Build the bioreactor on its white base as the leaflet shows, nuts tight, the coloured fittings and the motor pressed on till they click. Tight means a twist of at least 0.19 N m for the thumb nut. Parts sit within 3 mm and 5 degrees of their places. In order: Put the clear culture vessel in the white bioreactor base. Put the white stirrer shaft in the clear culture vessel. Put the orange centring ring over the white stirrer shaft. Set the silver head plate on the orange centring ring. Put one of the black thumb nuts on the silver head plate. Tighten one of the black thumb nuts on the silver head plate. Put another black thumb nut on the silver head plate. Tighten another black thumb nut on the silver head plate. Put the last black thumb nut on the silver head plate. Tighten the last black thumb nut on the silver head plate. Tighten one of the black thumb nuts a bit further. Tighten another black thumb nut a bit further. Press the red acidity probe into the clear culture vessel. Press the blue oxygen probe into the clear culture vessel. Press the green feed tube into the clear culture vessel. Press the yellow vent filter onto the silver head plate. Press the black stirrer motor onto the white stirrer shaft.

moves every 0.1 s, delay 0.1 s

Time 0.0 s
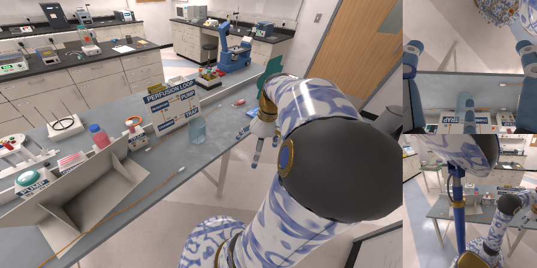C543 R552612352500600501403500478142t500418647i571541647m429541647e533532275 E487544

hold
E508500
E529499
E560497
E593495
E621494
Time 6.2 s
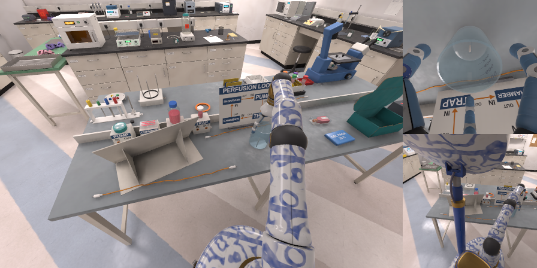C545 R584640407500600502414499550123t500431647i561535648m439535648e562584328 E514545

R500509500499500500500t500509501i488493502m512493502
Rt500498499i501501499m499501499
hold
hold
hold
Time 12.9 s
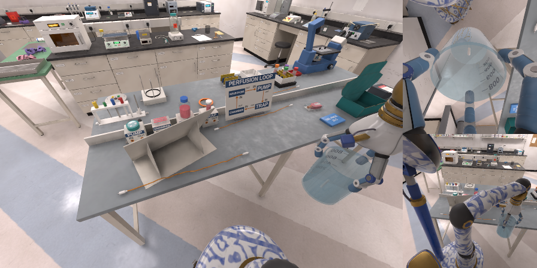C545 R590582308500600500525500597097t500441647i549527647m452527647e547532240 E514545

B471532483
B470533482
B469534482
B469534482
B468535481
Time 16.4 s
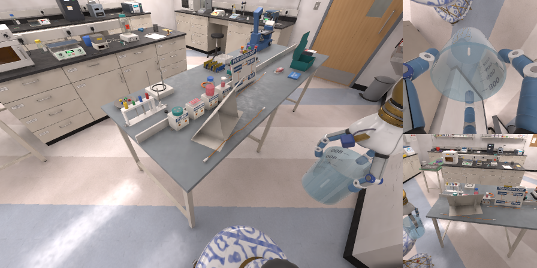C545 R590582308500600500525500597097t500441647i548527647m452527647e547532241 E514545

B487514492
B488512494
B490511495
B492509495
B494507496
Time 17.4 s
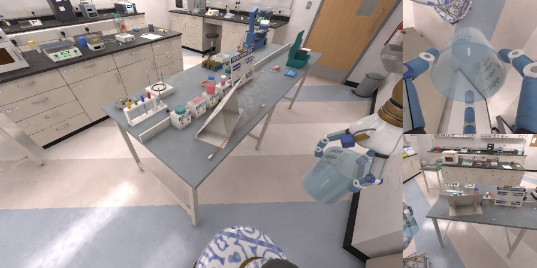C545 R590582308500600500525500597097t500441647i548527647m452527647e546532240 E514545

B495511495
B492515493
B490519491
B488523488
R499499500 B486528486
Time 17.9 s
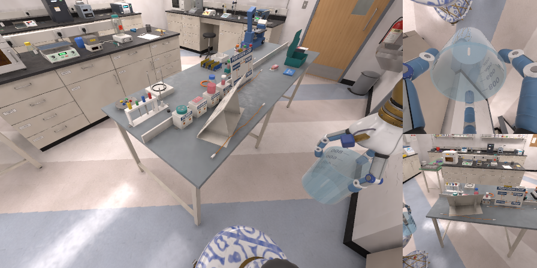C545 R590582308500600500525500597097t500441647i548527647m452527647e547532241 E514545

B484532485
B483534484
B482536482
B481539481
B480540481
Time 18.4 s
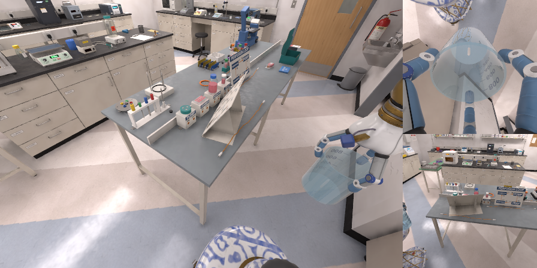C545 R590582308500600500525500597097t500441647i548527647m452527647e547532240 E514545

B480541480
B480541480
B480541480
B480539481
B481538481
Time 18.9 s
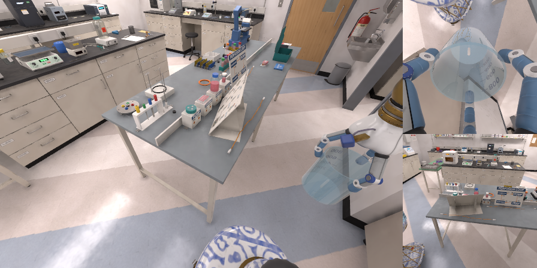C545 R590582308500600500525500597097t500441647i548527647m452527647e549532241 E514545

B482536483
B483533484
B485530485
B487527487
B488523489
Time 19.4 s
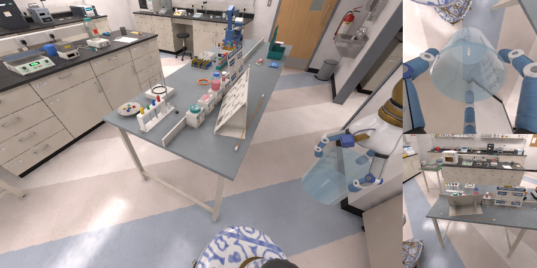C545 R590582308500600500525500597097t500441647i548527647m452527647e547532240 E514545

B491518491
B493513493
B495509496
hold
B500503499
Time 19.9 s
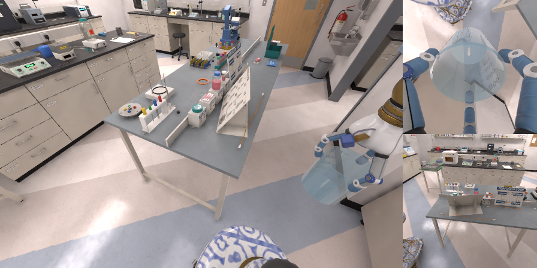C545 R590582308500600500525500597097t500441647i548527647m452527647e547532241 E514545

B500504498
B500508496
B499512495
B499516493
B499520491
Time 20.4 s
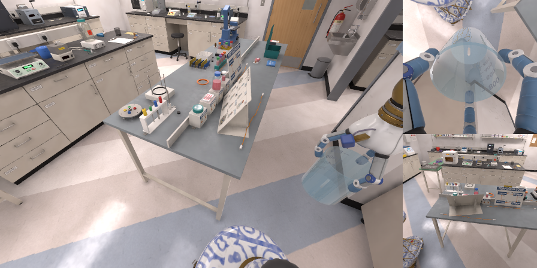C545 R590582308500600500525500597097t500441647i548527647m452527647e547532241 E514545

B499523490
B499526488
B499530486
B499534485
B499537484
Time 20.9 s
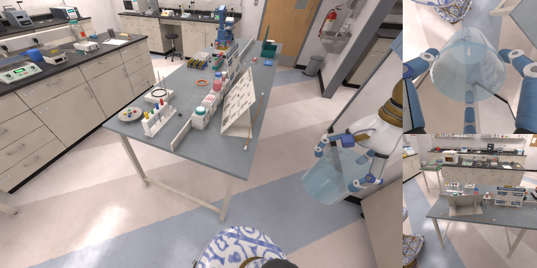C545 R590582308500600500525500597097t500441647i548527647m452527647e547532240 E514545

B498539483
B498541482
B498544480
B499546479
B499549479
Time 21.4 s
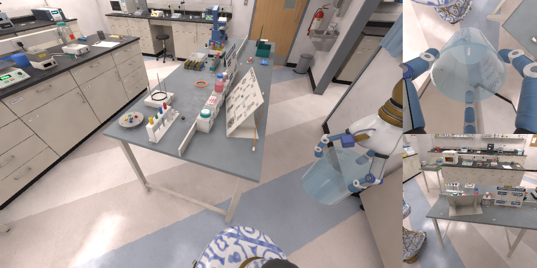C545 R590582308500600500525500597097t500441647i548527647m452527647e547532241 E514545

B498550478
B498551477
B498551477
B498553477
B498554476
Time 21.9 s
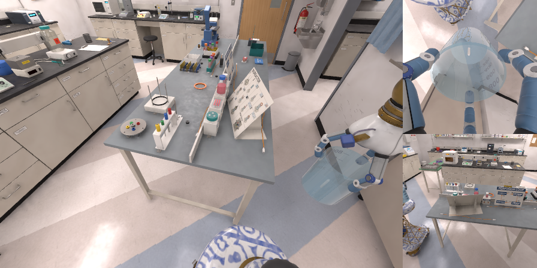C545 R590582308500600500525500597097t500441647i548527647m452527647e550532240 E514545

B499554476
B499553476
B498554476
B498553477
B498553477
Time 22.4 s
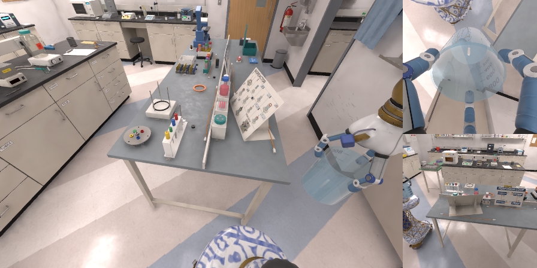C545 R590582308500600500525500597097t500441647i548527647m452527647e547532241 E514545

B498551477
B498549478
B499547479
B499546480
B498545480
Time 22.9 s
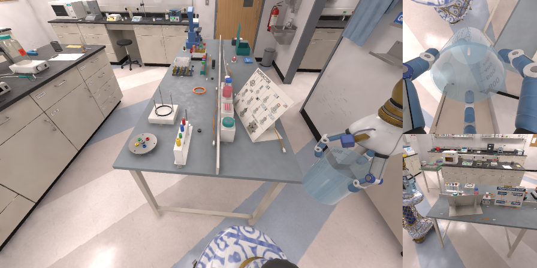C545 R590582308500600500525500597097t500441647i548527647m452527647e549532240 E514545

B498542481
B499539483
B499536484
B498533485
B498530487
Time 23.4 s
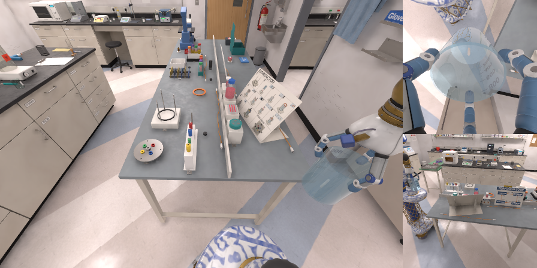C545 R590582308500600500525500597097t500441647i548527647m452527647e547532240 E514545

B499526489
B499523490
B499520491
B500516493
B500512495
